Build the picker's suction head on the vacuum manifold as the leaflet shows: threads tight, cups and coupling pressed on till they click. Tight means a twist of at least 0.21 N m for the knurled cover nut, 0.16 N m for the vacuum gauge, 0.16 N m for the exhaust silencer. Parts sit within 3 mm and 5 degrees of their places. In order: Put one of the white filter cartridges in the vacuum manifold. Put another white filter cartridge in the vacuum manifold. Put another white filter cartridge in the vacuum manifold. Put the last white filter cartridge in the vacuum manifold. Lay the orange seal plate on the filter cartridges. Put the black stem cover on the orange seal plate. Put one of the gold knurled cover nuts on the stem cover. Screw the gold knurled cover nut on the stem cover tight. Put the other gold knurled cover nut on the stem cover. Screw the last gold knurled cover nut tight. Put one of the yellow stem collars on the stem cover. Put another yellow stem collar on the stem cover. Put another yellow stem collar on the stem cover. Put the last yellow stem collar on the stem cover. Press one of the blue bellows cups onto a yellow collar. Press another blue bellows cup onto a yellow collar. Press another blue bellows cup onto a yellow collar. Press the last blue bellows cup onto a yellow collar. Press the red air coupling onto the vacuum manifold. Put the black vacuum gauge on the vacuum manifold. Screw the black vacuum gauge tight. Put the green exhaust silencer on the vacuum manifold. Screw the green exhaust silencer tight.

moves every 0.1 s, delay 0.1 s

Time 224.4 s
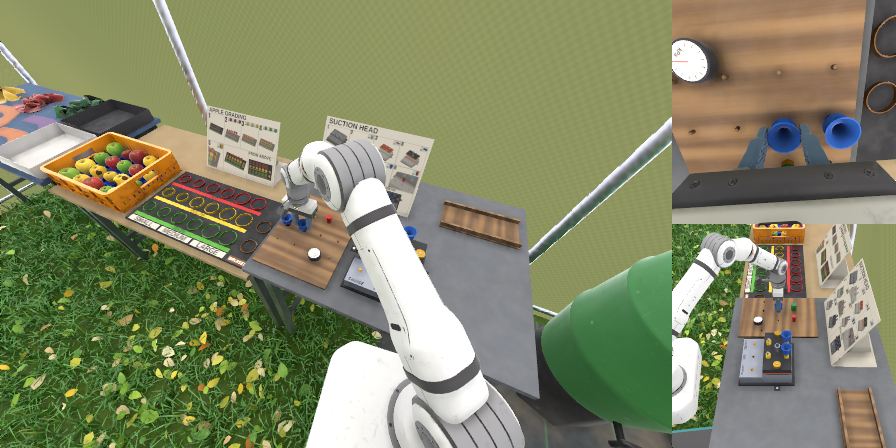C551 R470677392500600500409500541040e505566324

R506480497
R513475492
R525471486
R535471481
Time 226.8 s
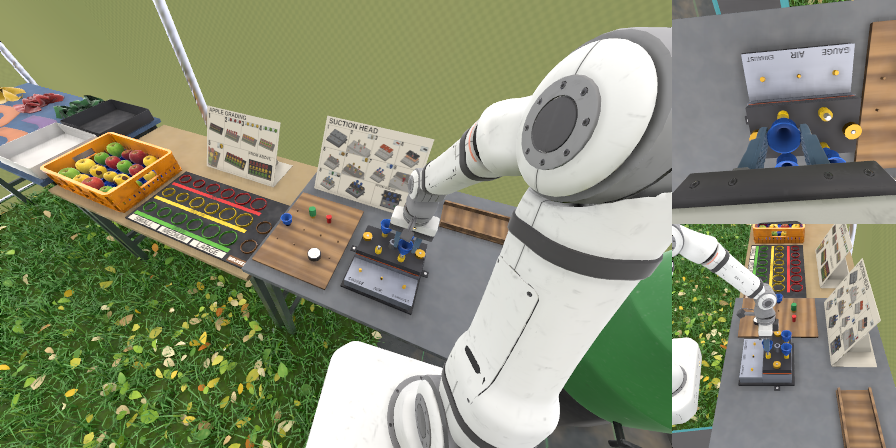C551 R550649347500600501409500541040e547523283

hold
hold
R500501500
R500502500
R500503500
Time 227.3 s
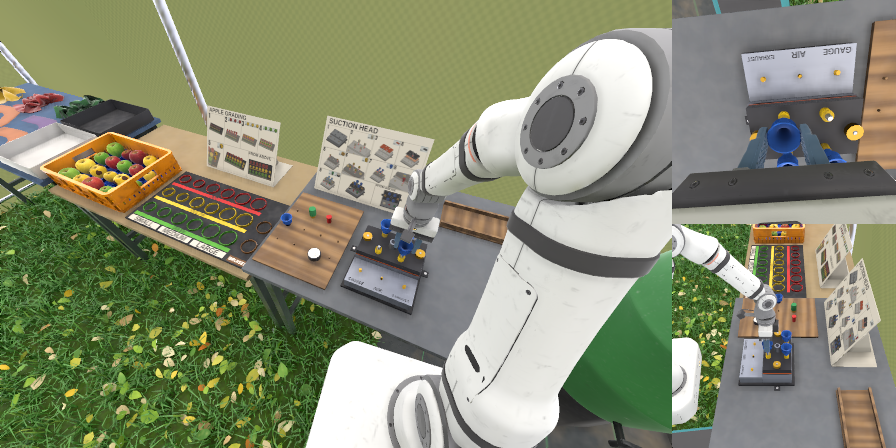C551 R550649347500600501409500541040e547523283

R500504500
R500505500
R500505500
R500504500
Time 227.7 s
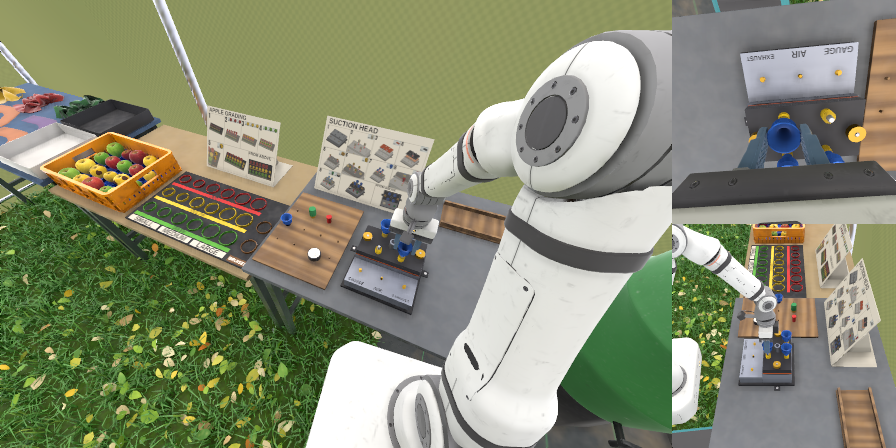C551 R550651347500600501409500541040e547524285

R500504500
R500505500
R500505500
R500505500
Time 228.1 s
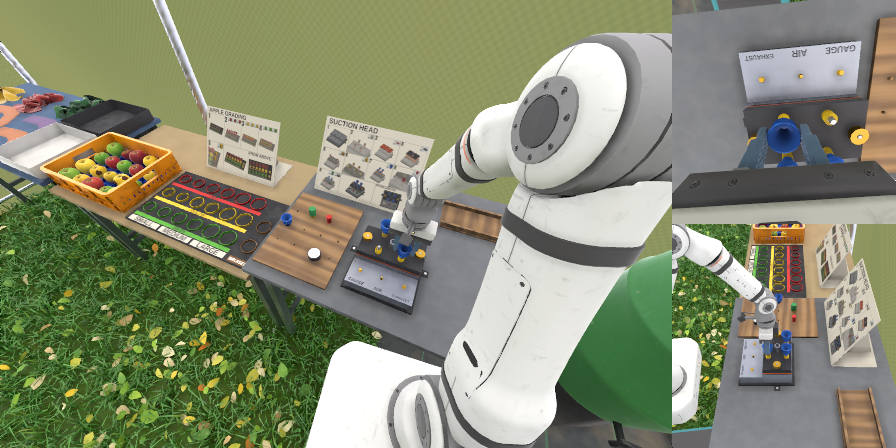C551 R550653347500600501409500541040e547524286

R500505500
R500505500
hold
R500503500
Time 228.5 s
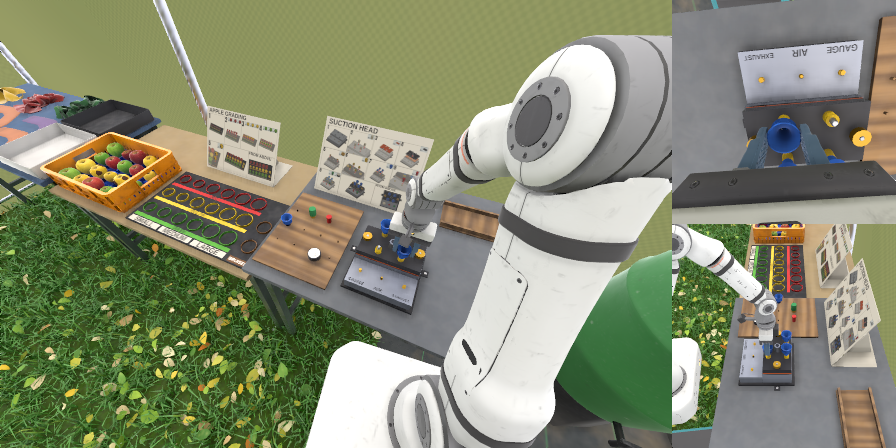C551 R550654348500600501409500541040e547525288

R500501500
R500499500
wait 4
R500498500
hold
hold
R500500500
hold
hold
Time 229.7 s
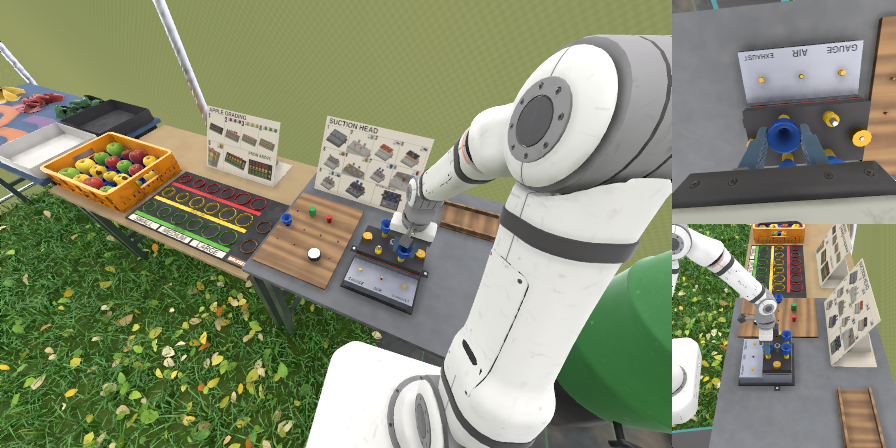C551 R550654347500600501409500541040e547525287

hold
R500500500500500500514
R500500500500500500510
hold
hold
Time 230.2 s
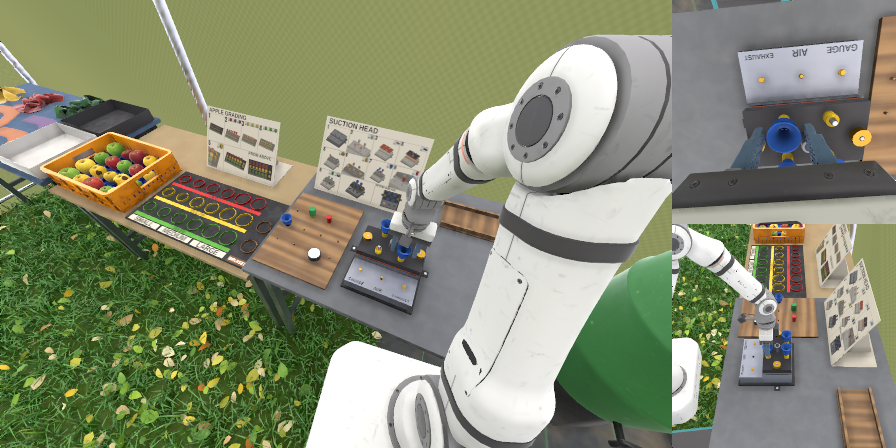C551 R550654347500600501409500541050e547525287

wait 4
R500500499
hold
hold
hold
R500494501
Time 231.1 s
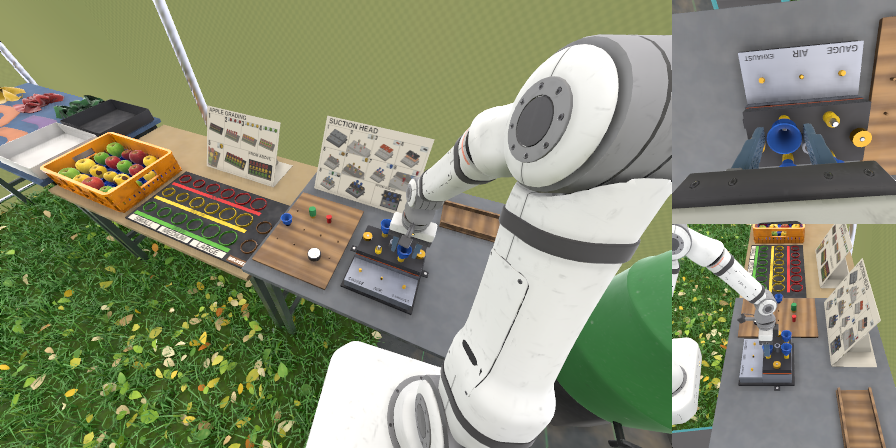C551 R550654347500600501409500541050e547524287

R499487501
R495480503
R489478506500500500505
R476482513
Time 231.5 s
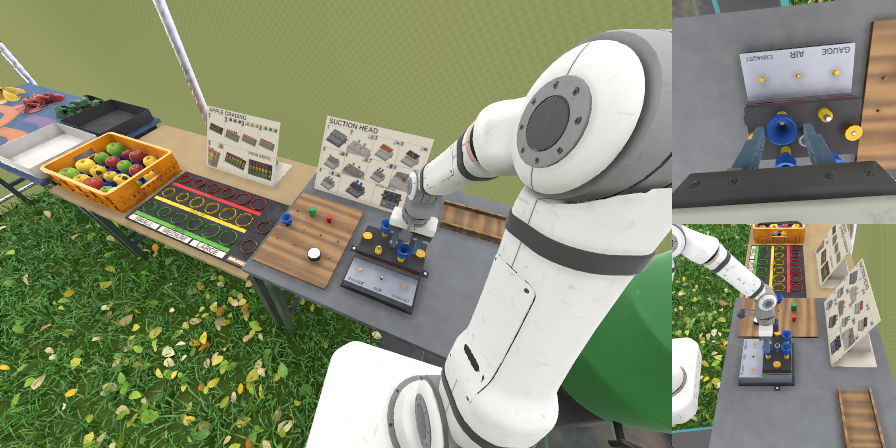C551 R549648348500600501409500541050e547523284

R463489520
R454496525
R450500527
R449503528
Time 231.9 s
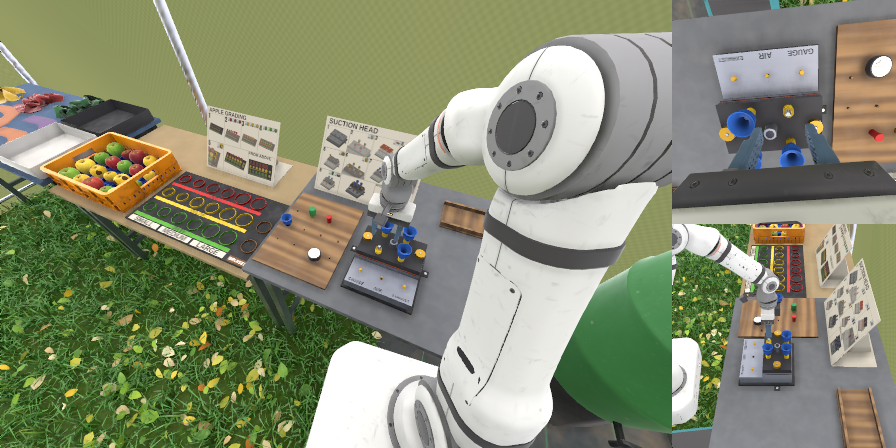C551 R533644356501600501409500541055e542524286

R449505528
R449508528
R449509528
R449510528
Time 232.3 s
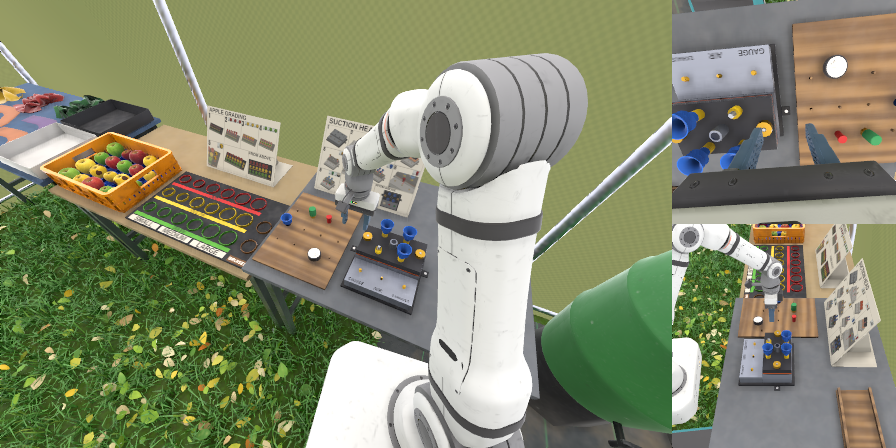C551 R512646368501600500409500541055e533530296

R450511528
R450512528
R450513527
R450514527
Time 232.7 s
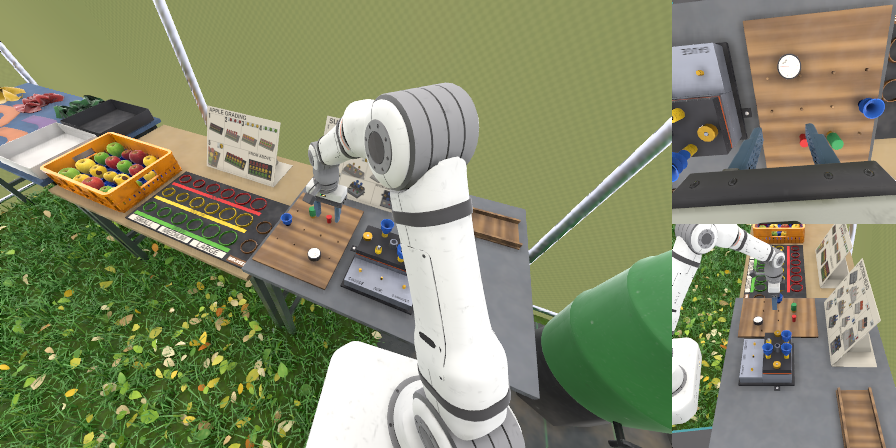C551 R491651380500600500409500541055e522539307

R451515527
R451517527
R452519526
R457520523
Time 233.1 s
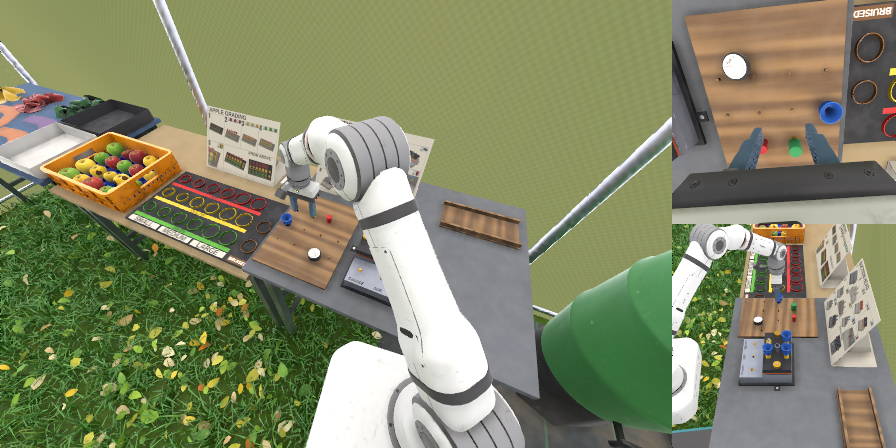C551 R471657391500600500409500541055e510553317

R463520520
R472519516
R480518512
R489514507
